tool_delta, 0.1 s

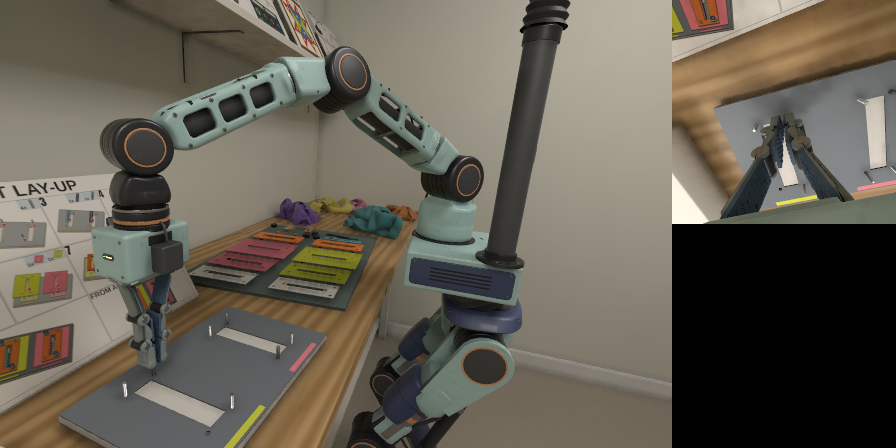R -241 303 415, 0 100 -1, 37 1 93, 4. Base. Camera 359, 2 24 97, 100 -6 0

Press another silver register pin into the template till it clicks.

R500500503500500500496
